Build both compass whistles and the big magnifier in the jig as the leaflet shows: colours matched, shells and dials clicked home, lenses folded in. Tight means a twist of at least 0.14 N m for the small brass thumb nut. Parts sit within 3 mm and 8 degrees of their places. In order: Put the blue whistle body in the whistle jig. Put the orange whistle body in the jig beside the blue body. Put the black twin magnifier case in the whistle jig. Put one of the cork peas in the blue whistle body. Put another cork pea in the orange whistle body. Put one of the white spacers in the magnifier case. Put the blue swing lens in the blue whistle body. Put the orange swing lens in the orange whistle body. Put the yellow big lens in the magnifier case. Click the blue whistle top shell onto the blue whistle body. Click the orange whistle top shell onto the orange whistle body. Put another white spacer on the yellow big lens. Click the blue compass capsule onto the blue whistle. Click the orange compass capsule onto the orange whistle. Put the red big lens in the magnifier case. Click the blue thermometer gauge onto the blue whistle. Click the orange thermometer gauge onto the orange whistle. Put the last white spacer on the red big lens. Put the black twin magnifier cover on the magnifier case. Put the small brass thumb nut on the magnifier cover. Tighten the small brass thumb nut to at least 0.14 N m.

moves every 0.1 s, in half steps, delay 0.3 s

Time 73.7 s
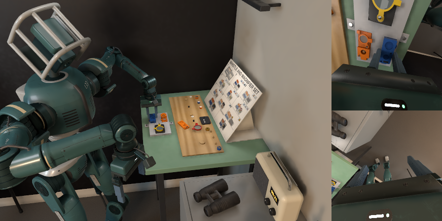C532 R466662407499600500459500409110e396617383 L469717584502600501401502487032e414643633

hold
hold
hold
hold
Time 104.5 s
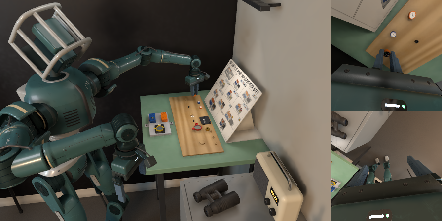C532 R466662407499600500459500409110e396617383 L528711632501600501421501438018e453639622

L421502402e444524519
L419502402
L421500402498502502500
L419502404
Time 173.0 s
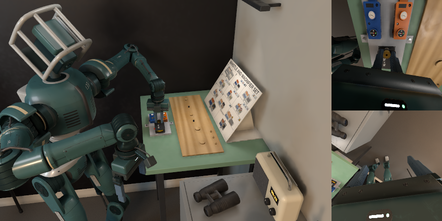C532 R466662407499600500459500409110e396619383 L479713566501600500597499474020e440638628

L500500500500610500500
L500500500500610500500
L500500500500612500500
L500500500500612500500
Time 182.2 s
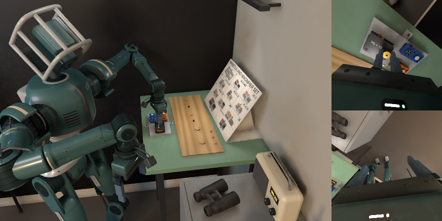C532 R467662407499600500459500409110e396619383 L479713566501600500477500597020e441638628

L500500500500606500500
L500500500500568500500
hold
hold
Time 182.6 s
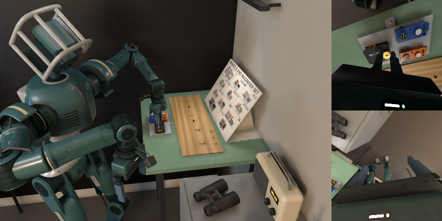C532 R466662407499600500459500409110e396619383 L479713566501600500556499583021e440638628

hold
L500500500500502500510
L500500500500502500508
hold
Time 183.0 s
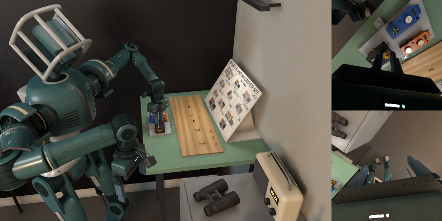C532 R466662407499600500459500409110e396619383 L479713566501600500571499570021e440637628

hold
L500500500500476500500
Re500498500 L500500500500434500500e498508502
L500500498500406500500
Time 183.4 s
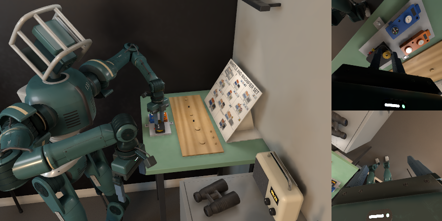C532 R466662407499600500459500409110e396619383 L479713566501600500572499569029e440637628

L500498498500398500500
L498500500500420502500
L500500500500462500500
hold
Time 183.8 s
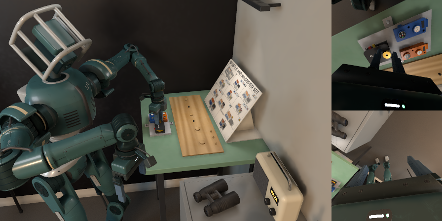C532 R466662407499600500459500409110e396619383 L479713566501600500528500596029e441638628

L500500500
hold
L500500500500500500488
hold
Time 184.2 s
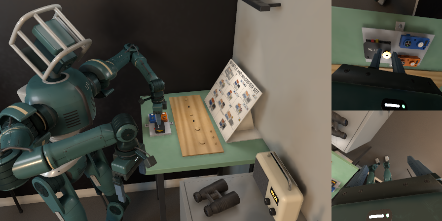C532 R466662407499600500459500409110e396619383 L479713566501600500502500600029e441638628

hold
hold
L500500500500524500500
L500500500500566500500
L500500500500594500500
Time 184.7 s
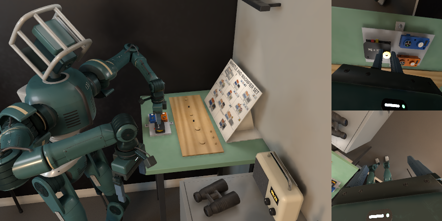C532 R466662407499600500459500409110e396619383 L479713566501600500502500600021e440638628

L500500500500602500500
L500500500500578500500
L498500500500540502500
hold
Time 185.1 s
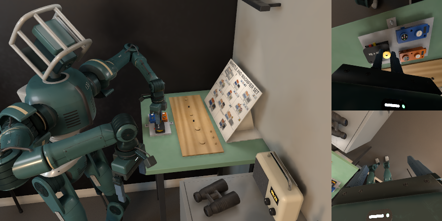C532 R466662407499600500459500409110e396619383 L479713566501600500551499586020e441638628

L500500500
hold
L500500500500500500524
hold
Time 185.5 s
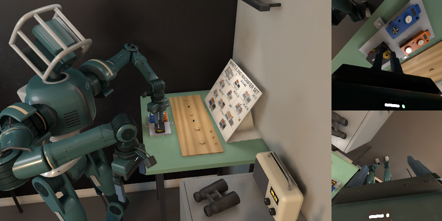C532 R467662407499600500459500409110e396619383 L479713566501600500572500570021e441638628

hold
hold
hold
hold
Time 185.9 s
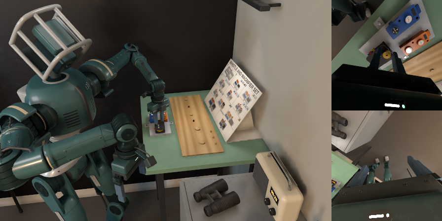C532 R466662407499600500459500409110e396619383 L479713566500600500572500570040e441638628

L500494500
L500482500
L500462500
L498440500
L500426498e485504509
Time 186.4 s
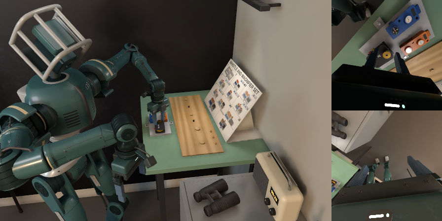C532 R466662407499600500459500409110e396619383 L479712566500600500572500570045e440638628

L500420498
L500426500
L500442500
L500458500
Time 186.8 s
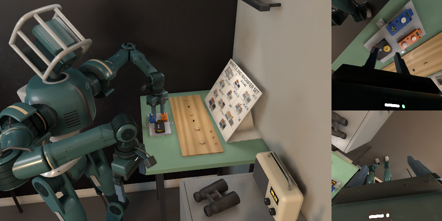C532 R466662407499600500459500409110e396619383 L479698566501600500572500570045e437638629

L500476500
L500490500
L500496498
hold
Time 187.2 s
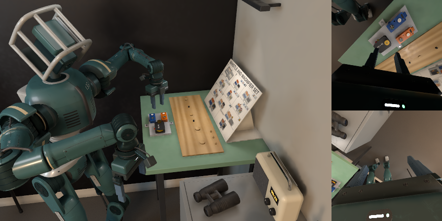C532 R466662407499600500459500409110e396619383 L479687566501600500572500570045e437638629

hold
hold
hold
hold
